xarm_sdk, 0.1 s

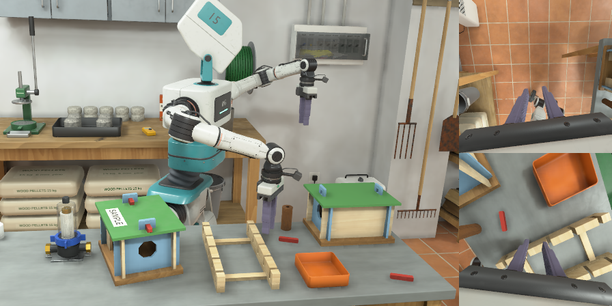R 442 -370 895, 0 0 -100, -12 -99 0, 36. L 420 362 1108, 0 -1 -100, 57 -82 0, 36. Base. Camera 761 -1863 1592, -29 92 -28, 95 31 4
right.set_servo_cartesian([441.6, -369.9, 894.8, 179.9, 0.2, -7.0])
right.set_gripper_position(238)
left.set_servo_cartesian([419.8, 361.7, 1108.5, 179.7, 0.2, 34.7])
left.set_gripper_position(237)
base.move(0.0, 0.0, 0.0)

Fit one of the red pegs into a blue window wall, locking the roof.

right.set_servo_cartesian([441.7, -369.2, 894.6, 179.8, 0.2, -7.0])
left.set_servo_cartesian([419.0, 362.6, 1108.6, 179.7, 0.2, 34.6])
base.move(0.0, 0.0, 5.9)
